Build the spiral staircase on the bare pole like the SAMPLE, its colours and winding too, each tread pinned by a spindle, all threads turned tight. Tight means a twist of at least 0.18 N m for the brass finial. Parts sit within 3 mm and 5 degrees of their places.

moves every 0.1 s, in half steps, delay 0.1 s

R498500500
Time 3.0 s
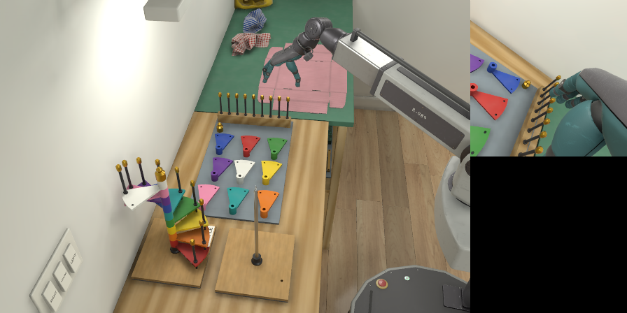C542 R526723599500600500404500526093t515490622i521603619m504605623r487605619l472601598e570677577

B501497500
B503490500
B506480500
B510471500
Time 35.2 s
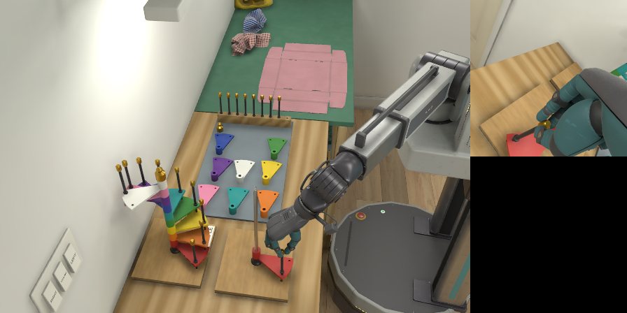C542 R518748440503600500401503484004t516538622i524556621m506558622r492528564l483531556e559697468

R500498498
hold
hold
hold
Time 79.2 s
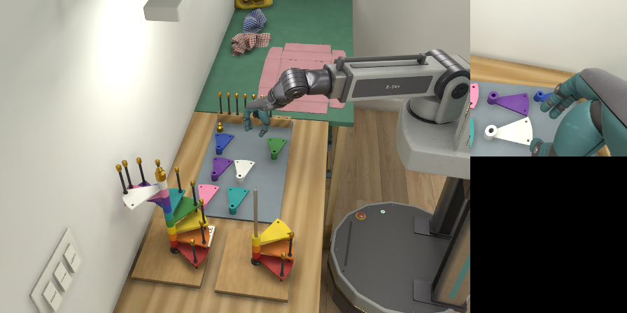C542 R502734547490599488427502568036t515522622i524573623m507573623r491532578l482532570e554688546

R517500611506530490500
R519502611506530490500
R521504610506530490500
R522508608506528490500
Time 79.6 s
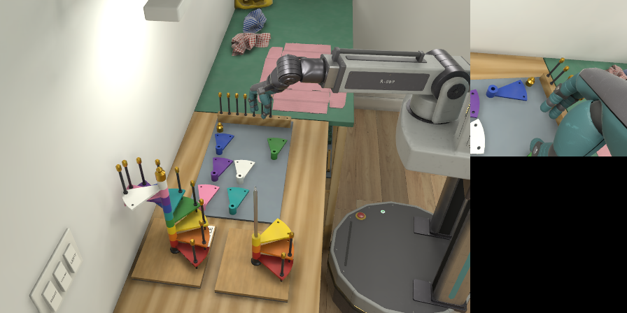C542 R507733573495600494447502585036t515522622i524573623m507573623r491532578l482532570e552687559

R525512609505528493500
R527516609503530495500
R528520606501530496500
R527528601501532496500
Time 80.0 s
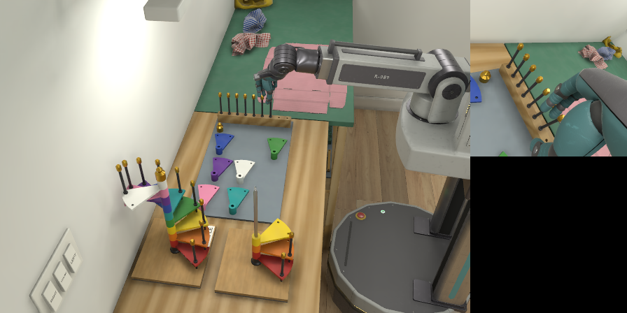C542 R513735596499600497466502594036t515522622i524573623m507573623r491532578l482532570e551688573

R524534589501534496500
R517532558502528498500
R509524529500518500500
R503514512500510500500
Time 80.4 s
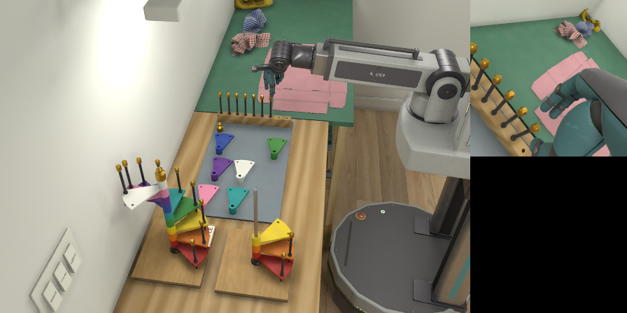C542 R518741614500600497489503599036t515522622i524573623m507573623r491532578l482532570e549693585

hold
hold
hold
R498514500t500503500i500497500m500496500
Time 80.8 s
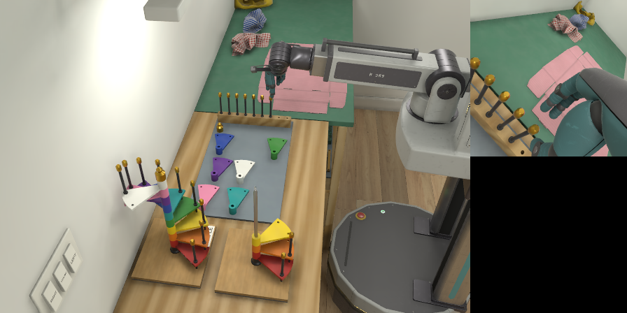C542 R518743615500600497493503600036t515522622i524573623m507573623r491532578l482532570e549694586

R498526500502498500500t500507500i500494500m500494500
R498528500t500504500i500491500
R500524502500500500500t500504500i500495500m500494500
R500516502t500503500i500496500m500495500
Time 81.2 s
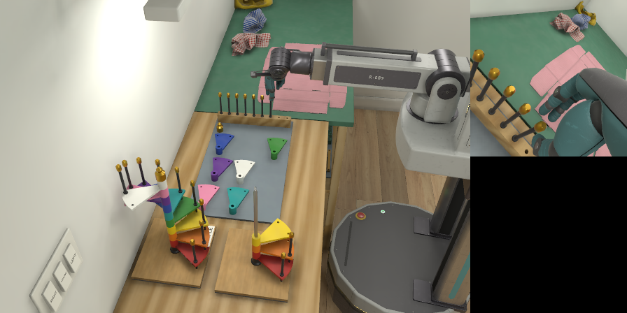C542 R518748615501600498492502600025t515527622i524566623m507567623r491532578l482532570e549698586

R498510502t500504500i500498500
R498506502t501500500i500499500
Rt501505499i500496500m500497499r500499499
Rt500501500i500499500m499500500
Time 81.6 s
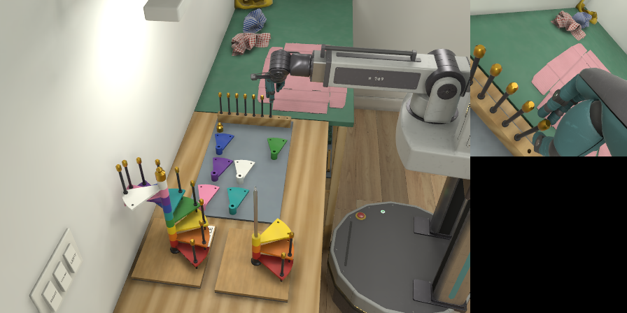C542 R518750615500600498492502600018t515530622i524564623m507563623r491532578l482532570e549700586

Rt500502500i500499500m500499500
Ri500498499m500499500
Rt500503500i500495499m500495500
Rt499504500i500497499m500495500
Rt499504500i500499500m500495500
